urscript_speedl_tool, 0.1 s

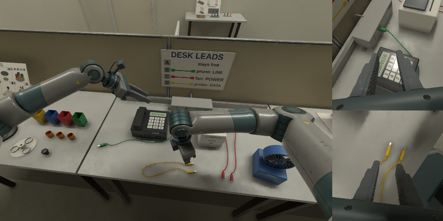R 86 617 305, 17 99 5, 29 0 -96, 33. L -93 466 533, 66 70 26, 37 0 -93, 35. Base. Camera 720, 0 72 69, 100 0 0

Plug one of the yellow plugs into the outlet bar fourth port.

speedl(in_tool([0.027, -0.008, 0.081, 0.00, 0.00, 0.00]), a=5) # right
rq_move(204) # right
speedl(in_tool([0.000, 0.000, 0.000, 0.00, 0.00, 0.00]), a=5) # left
rq_move(186) # left
set_base([0.000, 0.000, 0.00])
